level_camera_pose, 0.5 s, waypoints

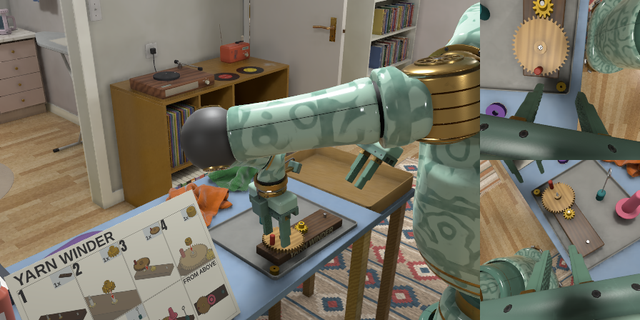R 272 552 1038, -52 82 -23, -41 0 91, 27. L 75 614 902, 11 99 7, 58 -1 -82, 50. Camera 712, 0 43 90, 100 1 0
R568638510448582477459500591027 L519653476511599507558499418050

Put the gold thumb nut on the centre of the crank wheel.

L518665473501600500576499435050
